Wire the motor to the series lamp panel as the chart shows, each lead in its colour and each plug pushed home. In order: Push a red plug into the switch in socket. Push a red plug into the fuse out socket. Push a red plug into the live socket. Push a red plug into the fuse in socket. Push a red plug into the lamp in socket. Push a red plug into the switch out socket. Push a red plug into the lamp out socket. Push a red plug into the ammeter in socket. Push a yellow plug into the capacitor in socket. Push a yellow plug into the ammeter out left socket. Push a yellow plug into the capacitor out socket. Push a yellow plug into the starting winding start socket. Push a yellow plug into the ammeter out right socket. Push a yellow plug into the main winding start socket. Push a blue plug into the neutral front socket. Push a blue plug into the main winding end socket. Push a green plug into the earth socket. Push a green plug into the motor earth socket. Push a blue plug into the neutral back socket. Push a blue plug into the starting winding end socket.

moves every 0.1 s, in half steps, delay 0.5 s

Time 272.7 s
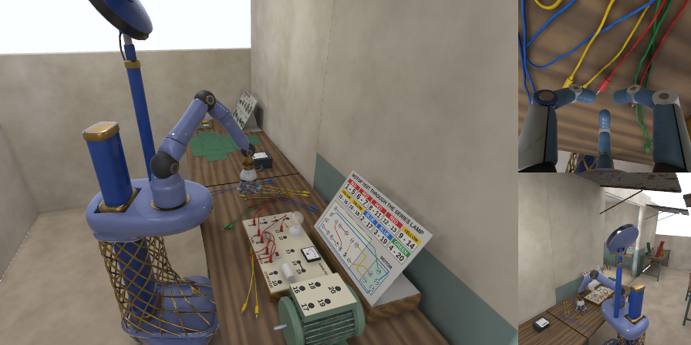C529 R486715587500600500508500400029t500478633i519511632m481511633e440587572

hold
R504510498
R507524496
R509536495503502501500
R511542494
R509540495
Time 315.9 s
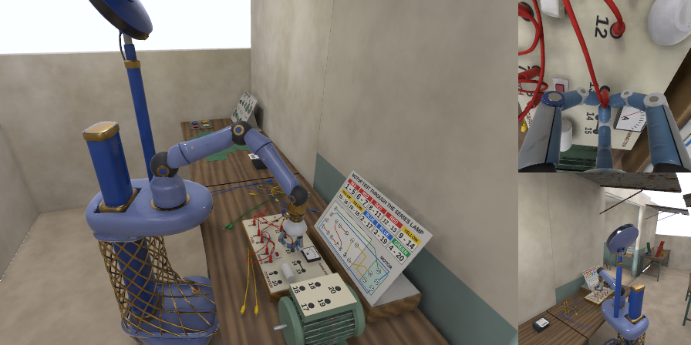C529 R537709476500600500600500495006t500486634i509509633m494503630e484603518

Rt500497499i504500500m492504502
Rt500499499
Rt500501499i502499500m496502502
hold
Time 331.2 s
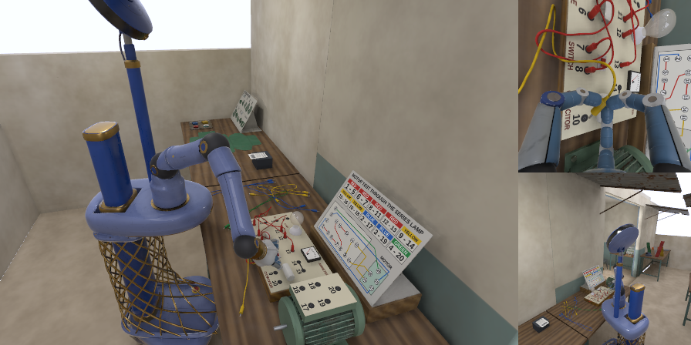C529 R519698453540567563591461484007t500487632i507507630m493508631e466601464

R500502500
hold
hold
hold
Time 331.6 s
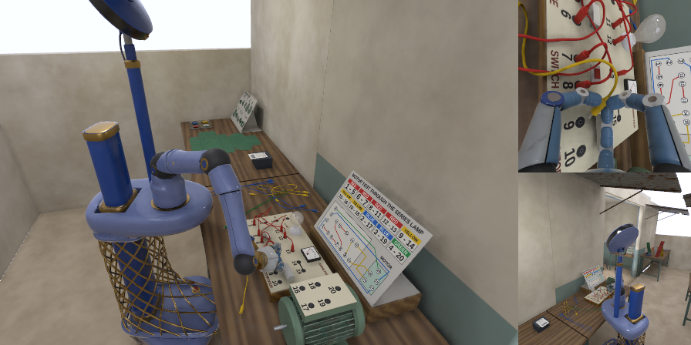C529 R520705457544558569588459478007t500487632i507507630m493508631e467607460

R494510489502502499500
R492520481
R497518486
R503512496
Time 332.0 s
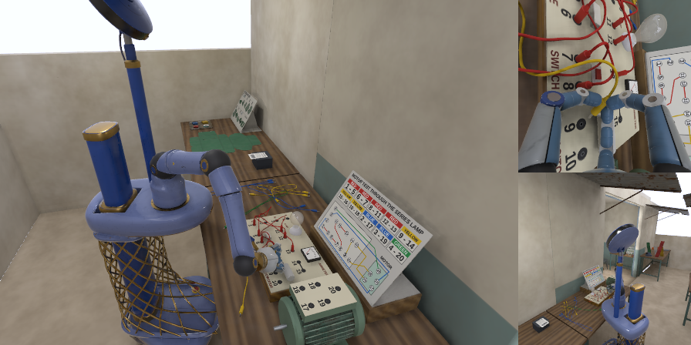C529 R520705457544558569588459478007t500487632i507507630m493508631e467607460

R507508501
R507510501
R507510501
Rm505493494
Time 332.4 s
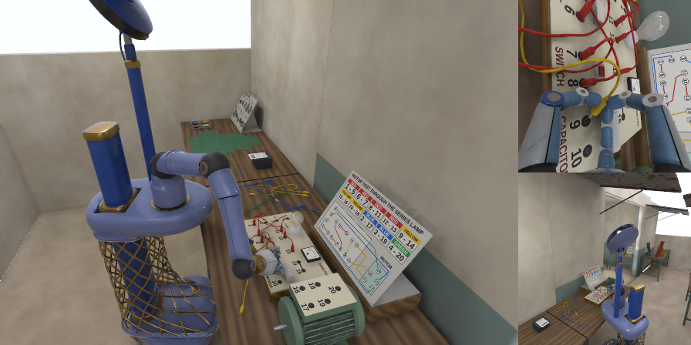C529 R519708455545557569588459477007t500487632i507507630m493508631e467611458

R505506502
hold
hold
R503504501501496502500
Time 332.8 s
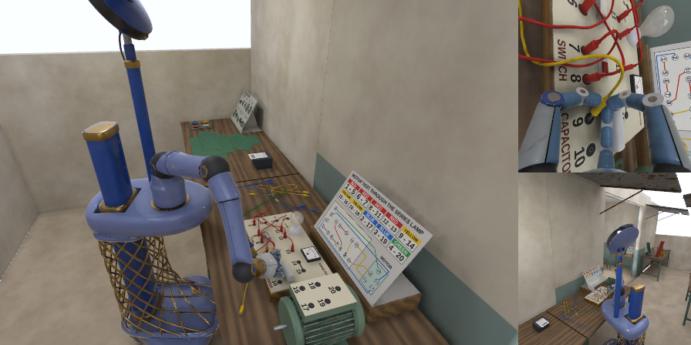C529 R520709454545557569588458477006t500486632i507507630m494508631e467612458

R501504497501492502500
R496502493501490502500
R493500488503488505500
R491498482503482514500
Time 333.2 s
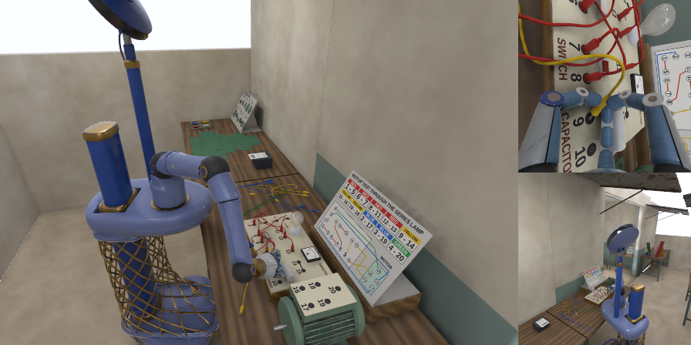C529 R520709454546557568588458476006t500486632i507507630m494508631e467612458

R491498480501478520500
R494500480493478524500
R498502483483482527500t500509495
R503500489474484528500i491493494
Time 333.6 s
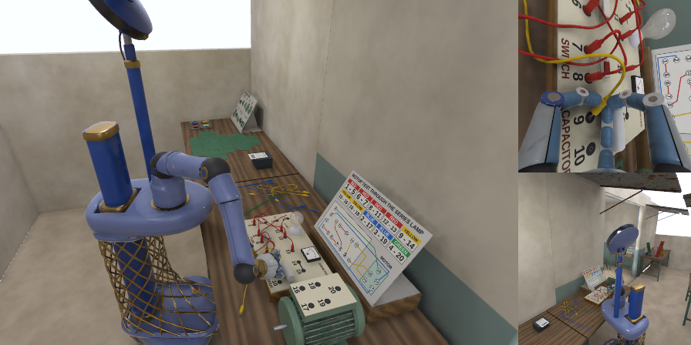C529 R519709454540557571590460482007t500487632i508508631m494508631e467614457

R503502494467484527500
R504502495462484522500
R503502496460486519500e534472568
R503502496456486515500
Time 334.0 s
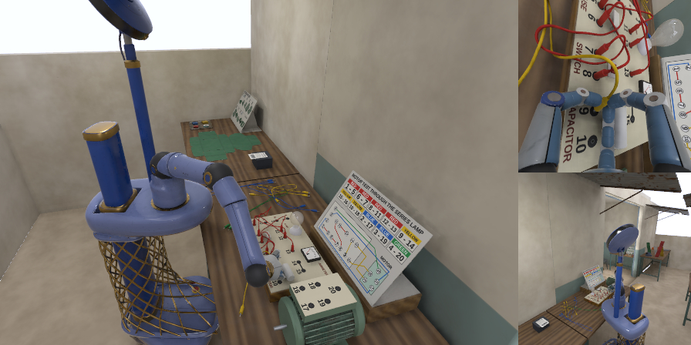C529 R518708451519566573597475497007t500487632i509507631m496510631e470618459

R504502498454486511500i492494495m502491496
R503502501453488505500m501492498
R503500501454490499500
R503500501456488494500t500509494m501493498
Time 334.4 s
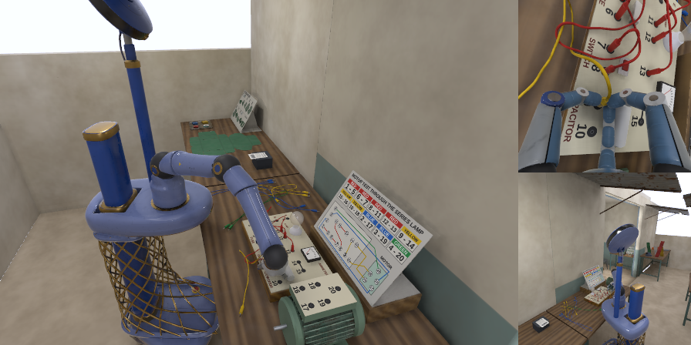C529 R518708449500584555599492512008t500486633i509506631m496510630e477613471

R504500495459486490500
R503502494468488490500
R504504495480492492500t500508495m503498498
R503504496489494497500i492492493m504499498
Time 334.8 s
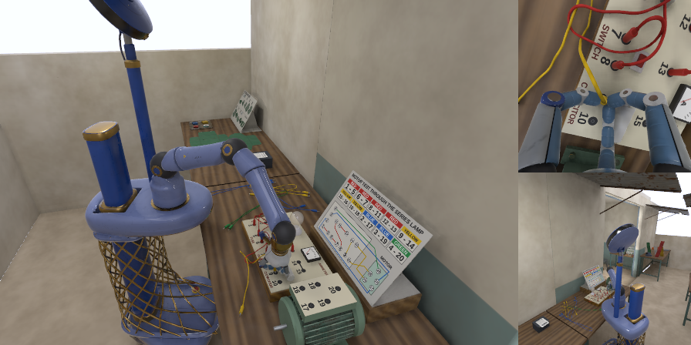C529 R518708448494597525598501521007t500486633i510507632m496509630e481604487

Ri492491493m504500498
hold
Rt500507496i492491493m503500498
hold
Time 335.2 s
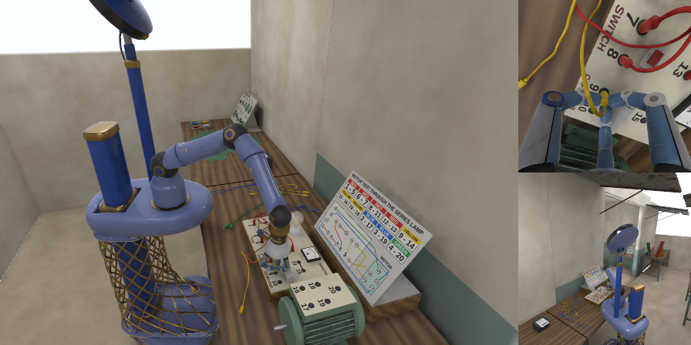C529 R519709447500600502596499529007t500487633i510508632m494505630e480597497

hold
R501502497t500506496i493490492m503501498
Rm503500499
R501502497m502500499
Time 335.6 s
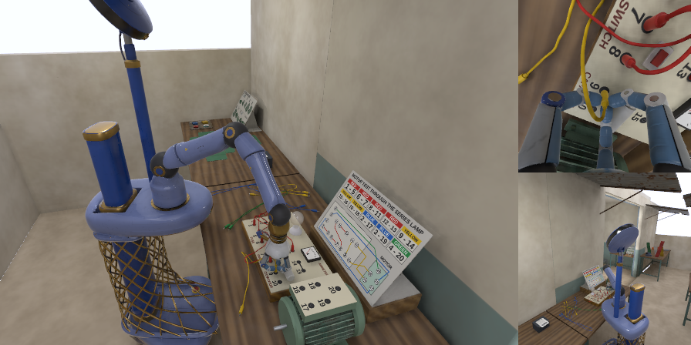C529 R519709447500600500595500530007t500487633i510508632m495506630e480597498

R502504499t500507496i492490492m502500499
hold
R500504500
Ri491490491m502499499
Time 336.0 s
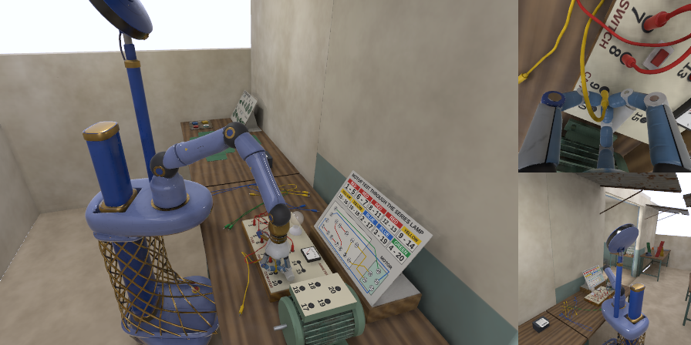C529 R520709447500600500595500530007t500487633i510508632m495508630e480597498

hold
Ri491489491
hold
Rt500505497i493493493
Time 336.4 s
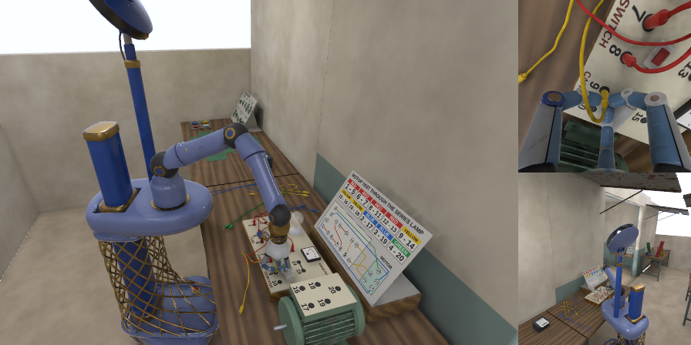C529 R520709447500600500595500530008t500487633i510508632m496508630e481598498

R500500500t500502499i498497498m501500500
R498498501t500499500i501500500m499500500
R498496501t500498500i501501500m499501500
R498492501t500498500i502501500m498501500
R496488502t500498500i502501500m497502500
R497484504t500496500i504502500m494503501
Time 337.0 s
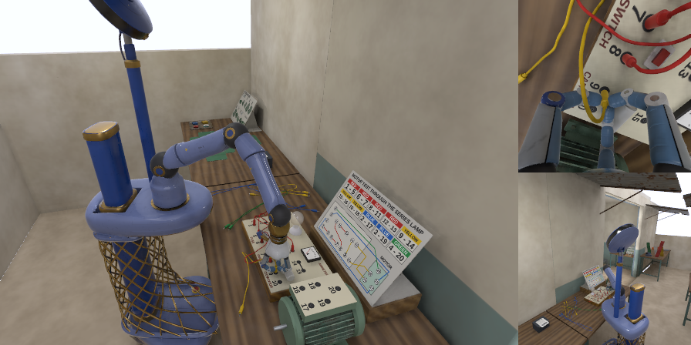C529 R520709447500600500595500530008t500487633i511508632m496508630e481598498

R499486503i503500500m492501501
R498490501t500498500m493500502
Rm495499501
Rm497499501
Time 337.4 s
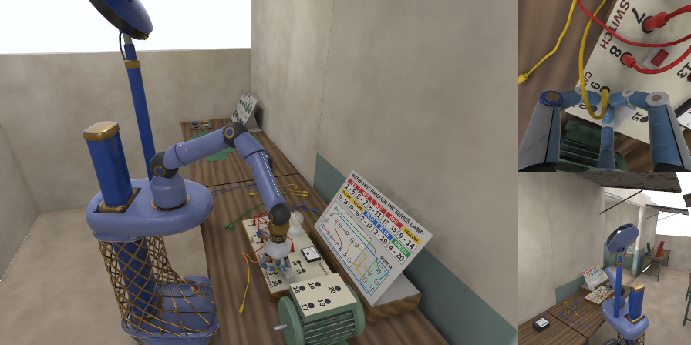C529 R519708447500600500595500530012t500484633i513509632m494509630e480596498

hold
hold
Rt500506499i496497500m504498500
R501500502
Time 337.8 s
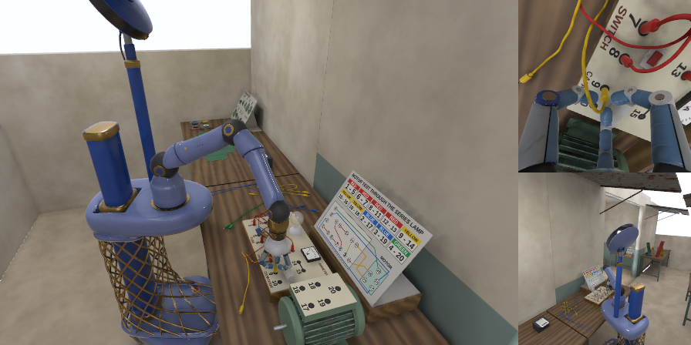C529 R519706447500600500595500530020t500481633i515509632m486510632e479595499

Rt500505500i496497500m504498500
Rt500504500i496497500m504497500
Rt500504500i496498500m504497500
Rt500504500i496498500m504497500
Rt500505500i495498500m504498500
Rt500501500i499500500m504498500
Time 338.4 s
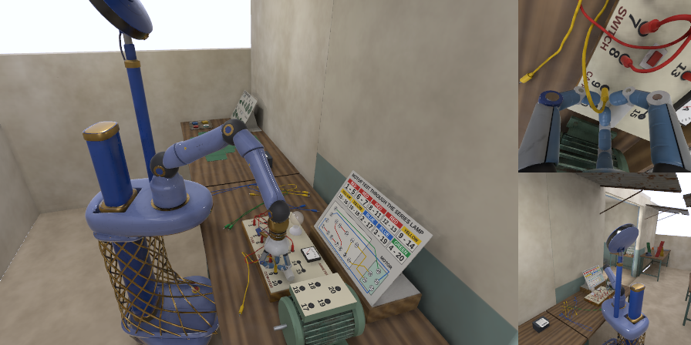C529 R519706447500600500595500530014t500486632i513508633m487508632e479595499

Rt500503498i496497497m504498498
Rt500508494i489493491m510494491
Rt500513491i483490486m515491486
Rt500510493i486492489m513492489
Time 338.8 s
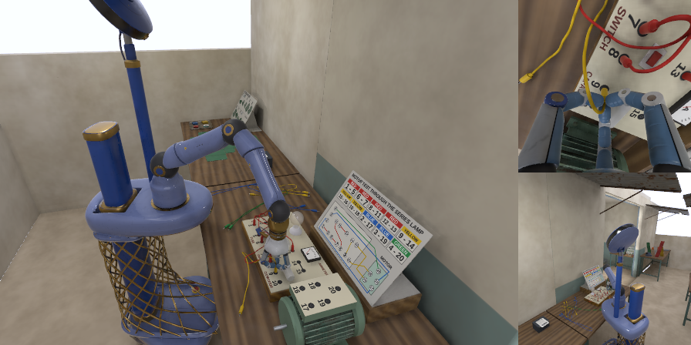C529 R519706448500600500595500530003t500491633i508505633m492505633e479595499

hold
hold
R502504499
R502510499
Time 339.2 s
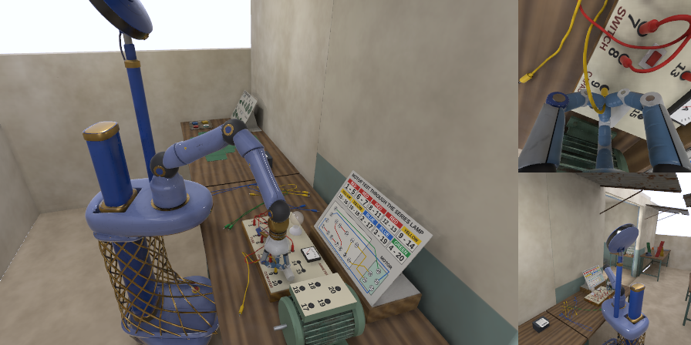C529 R519706448500600500595500530001t500492633i508505633m493504633e479595499

R500514500t500511492i485491488m514492488
R500518500t500512491i484490486m515491486e507514501
R500522500t500513490i482489484m517490484e508516502
R500522500i482489483
R501522502t500514490
R501522502
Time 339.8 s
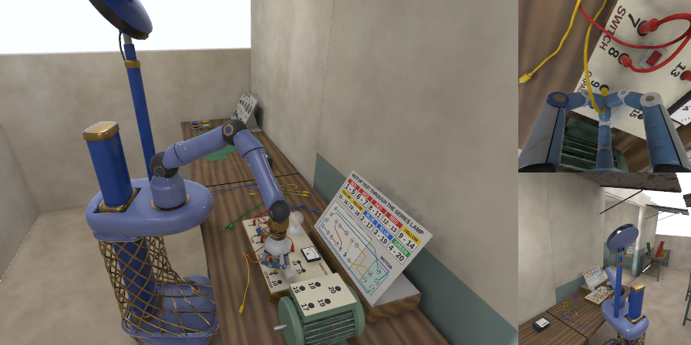C529 R519706447500600500595500530001t500492633i508505633m493504633e480595499

hold
hold
R501510502t500511492i484490487m515491487
R501498502t500502497i494496494m505497494
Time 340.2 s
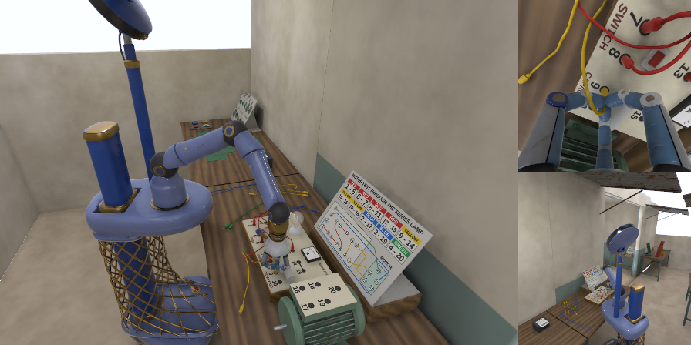C529 R519707447501600500595499530002t500492632i508505633m493504633e480597499

R501496502t500491500i506503499m493504499
Rt500487501i511506500m488507500
R500494500t500486501i513508501m487508502
R500494500t500493500i508505501m492504501
R500488500t500499500i503502501m497502501
R500482500
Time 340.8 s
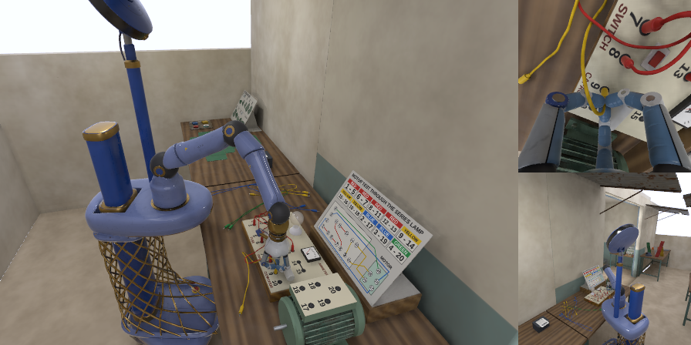C529 R519707447500600500595500530002t500491632i508504632m493504632e480596499

R500470500
R499456498
R494442494500502500500
R488436486500504500500
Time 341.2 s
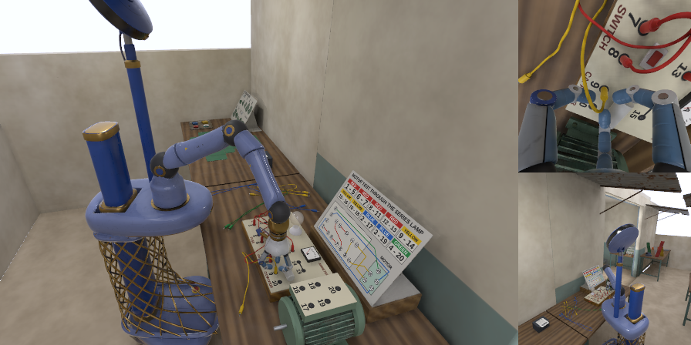C529 R519707448500600500595500530029t500477633i519511632m481511632e480596500

R474442473500508500500
R459456456500512500500e482478487
R448486444501516502500e491494475
R440516434501518502500e497508461
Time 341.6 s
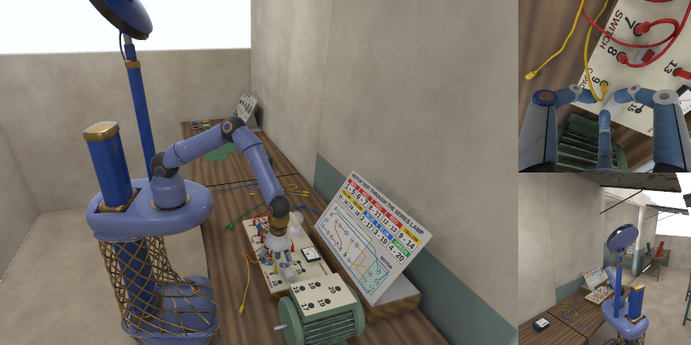C529 R519699447500600500595500530029t500478633i520512633m480512633e477590501

R436544430500518500500e502520449
R434564431500520500500
R439576437500518500500
R444580442500516500500
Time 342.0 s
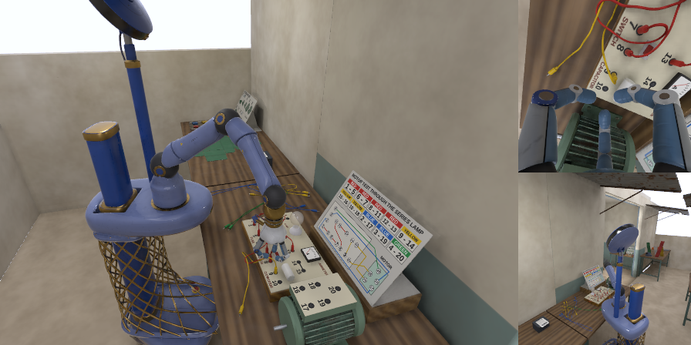C529 R512688440501600500597499523029t500478633i520512633m480512633e473585498

R453572450497514499500
R464560462497510499500
R477540478500506500500
R487524489500504500500
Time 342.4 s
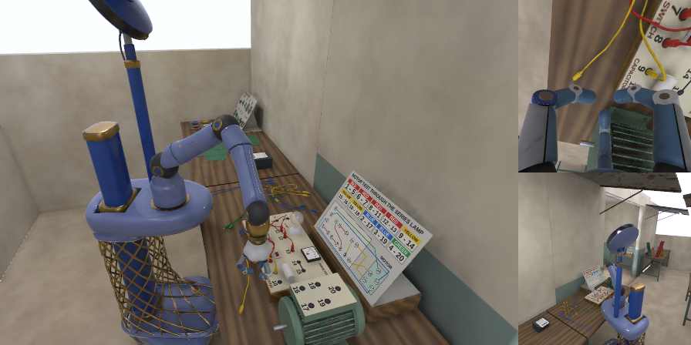C529 R499698426500600501600500509029t500478633i520511633m480512633e473592486

R495510496
R499504498
hold
hold
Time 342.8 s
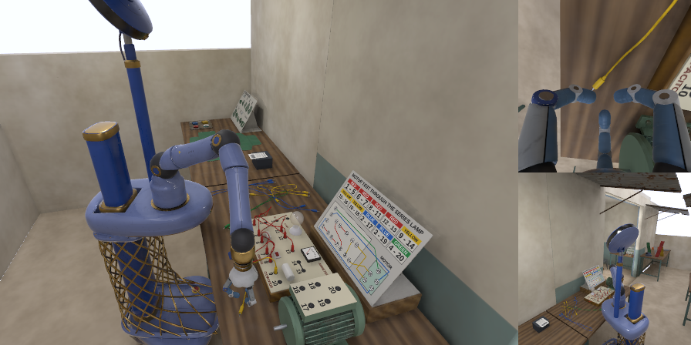C529 R490713416500600500600500500029t500478633i520511633m480512633e474599476

hold
R502510504
R504522507e509516504
R505534509500498500500
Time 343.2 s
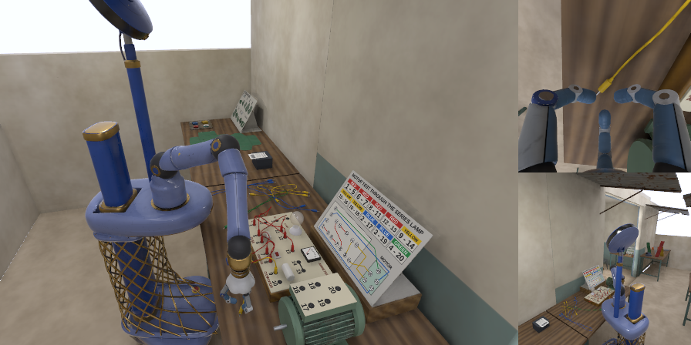C529 R489715415500600500600500499029t500478633i520511633m480512633e474600475

R506542511498496501500
R504540507
R505534504
R501524502
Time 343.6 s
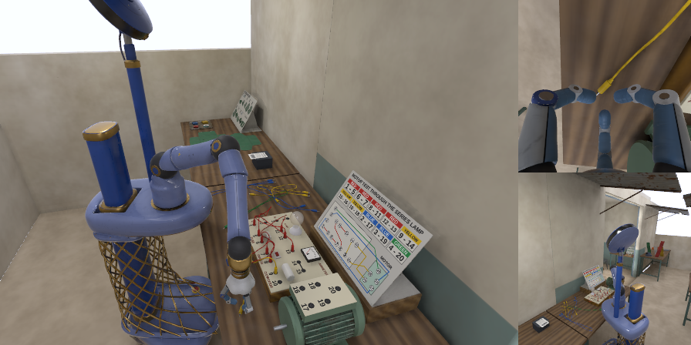C529 R489717415500600500600500499029t500478633i520511633m480512633e474601475

R500516500
Ri499500500
Rm500499500
Rm500499501
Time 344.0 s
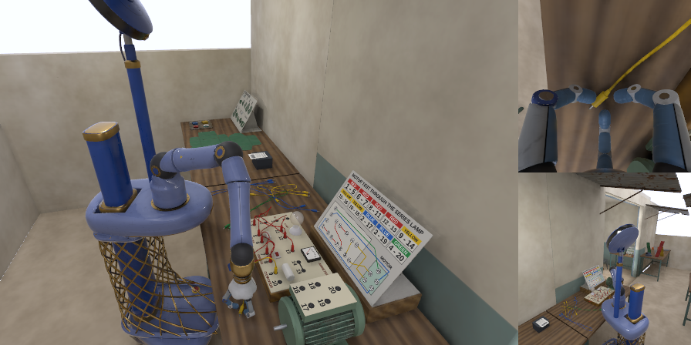C529 R490726417500600500600500501029t500478633i520511633m480512633e476607474

hold
Rt500502501i498499501m501499501
R498506501t500508501i494496501m506496501
R498504501t500506501i495497501m505497501
Rt500506497i491495495m509495495
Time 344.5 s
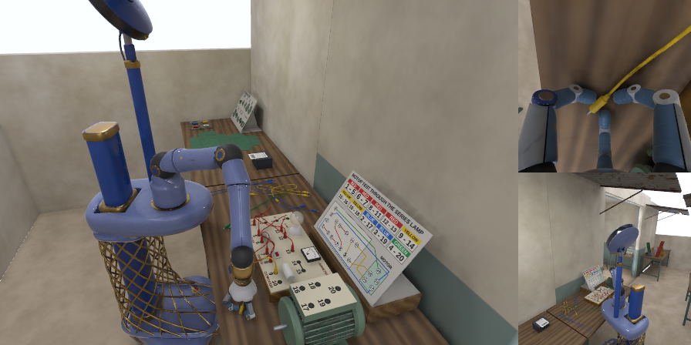C529 R490727417500600499600500501028t500478632i519511632m481511632e476608474

Rt500512491i483490486m518490486
Rt500517487i478487480m522487480
Rt500516489i483489485m518488484
R500498500t500514491i486489488m513488487
Rt500511494i489491492m509490491
R500498500
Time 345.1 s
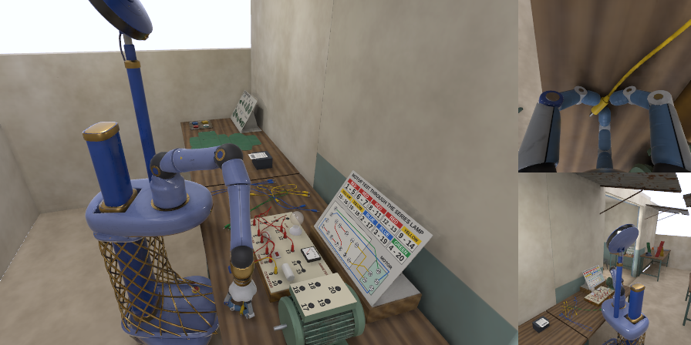C529 R490727417500600499600500501013t500485631i512507630m488508630e476608474

R500496500t500512494
R500488500i489491492m509490491
R500478500
R500456500t500511494i490491492m509490492
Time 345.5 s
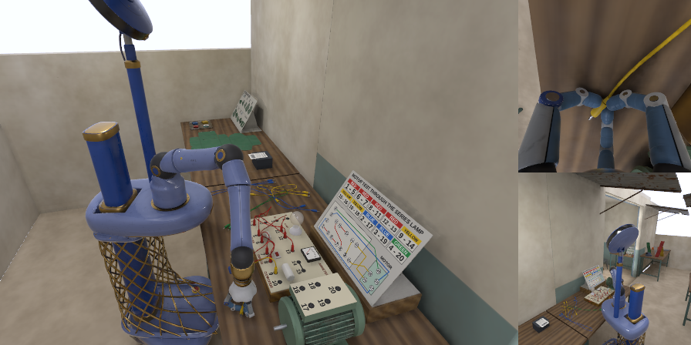C529 R490728417500600500600500501006t500487630i508507628m494508629e476608474

R500438500i491492492m508491492
R500440500t500510495i492492493m507491493
R500456500t500510494i491492492m508491492e497478515
R500476500t500509495i493493494m506492493e501490511
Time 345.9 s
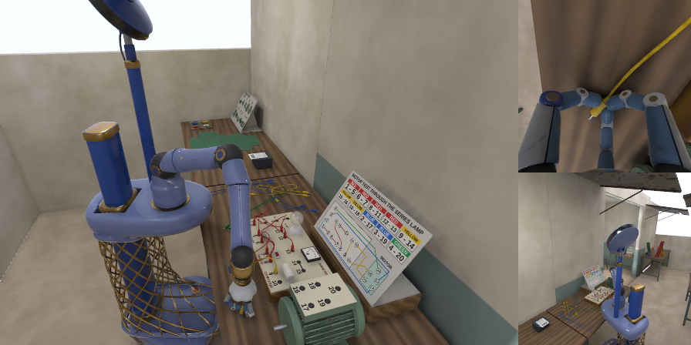C529 R490726417500600500600500501006t500487631i507507629m494508630e476606474

Rt500508495i494493495m505493494
Ri494494495
R500500500t500508496m504493495
R501498502i495494496
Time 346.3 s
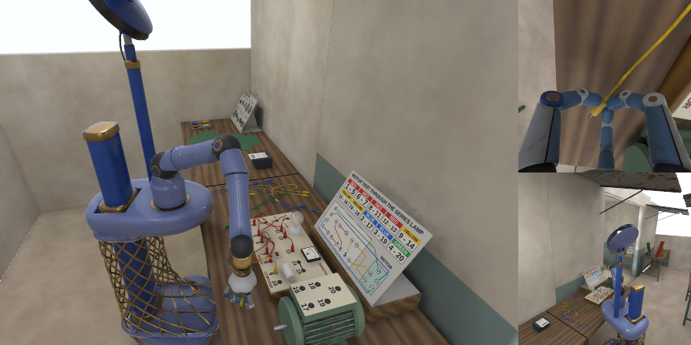C529 R490714417500600499600500501006t500487632i507507630m494508630e474599478

R505490509
R511480517500502500500
R520464533500504500500
R529446546500504500500i496494496m503494496
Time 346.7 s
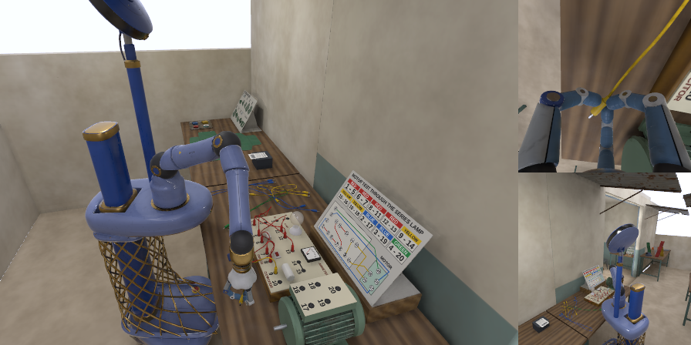C529 R490713417500600500600500501007t500486632i507507630m494508631e474599478

R538432559500506500500t500507496
R543424568501508502500t500508495i495494495m505493495
R546422573501508502500t500509494i494493494m506492493e492460574
R546426573503508501500t500510493i492492493m507492492e490466571
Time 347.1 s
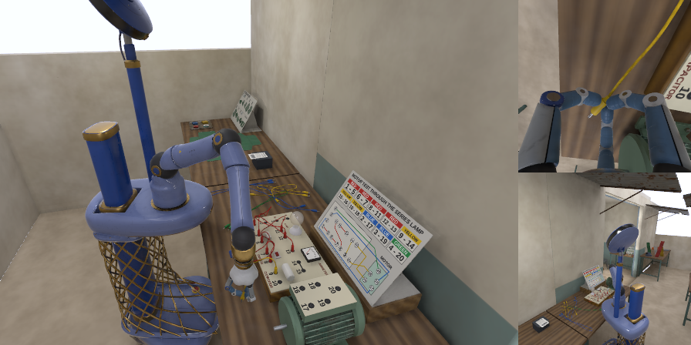C529 R492710420500600499600500500007t500486632i507507630m494508631e474597480

R552436576505508497500
R558450575510508493500
R564470570520508482500
R572488563533508473500
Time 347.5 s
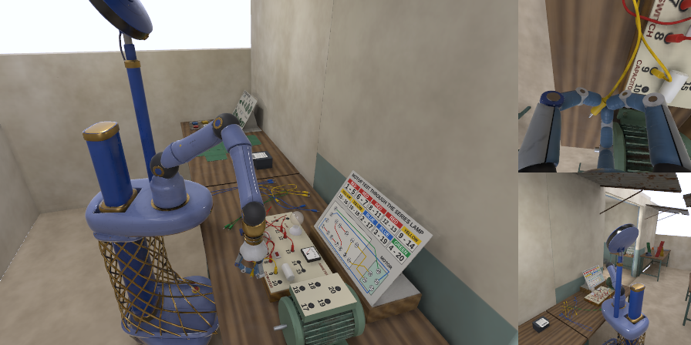C529 R501693435500600499600500494007t500486632i507507630m494508631e473585497

R577504554546508462500
R582516547553506456500e503522426
R582530543554506453500e513542418
R577542538553506456500e518558415
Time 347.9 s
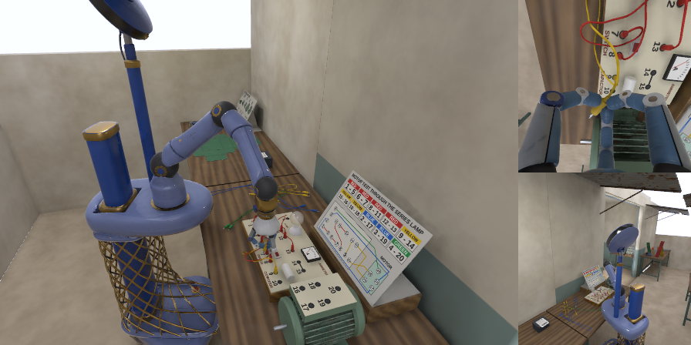C529 R513682451507600506599494488007t500487632i507507630m494508631e469580505

R564560531547506461500e522574418
R552574525538506466500e524586426
R537576519527504474500e521584441
R524566510518504483500e516572458
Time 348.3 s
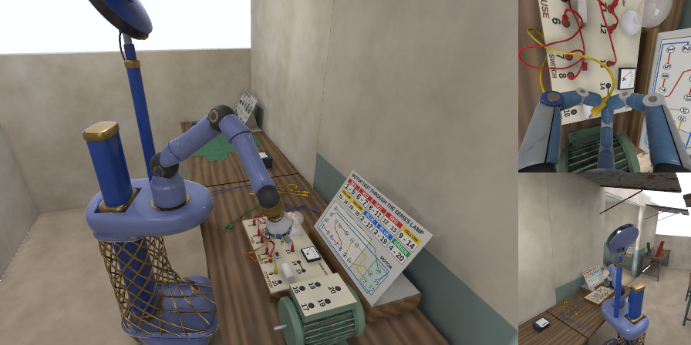C529 R531685463534586538594473478007t500487632i507507630m494508631e470584492

R512546505510502490500
R505526502
R500512500501502497500t500509495i494493494m505493494
R499506498t500507496i496494496m504494496
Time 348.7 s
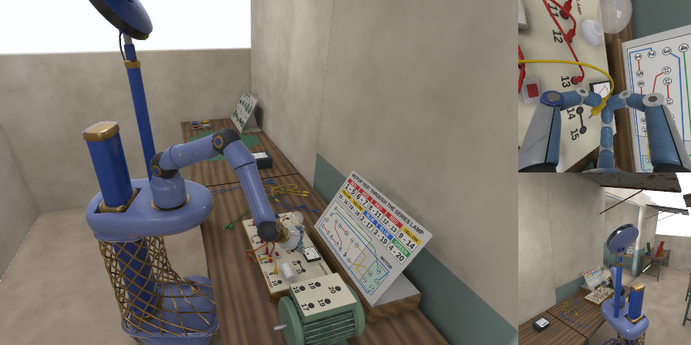C529 R542696469551565557586462466007t500487632i507507630m494508631e474596481

hold
hold
R500500500
hold
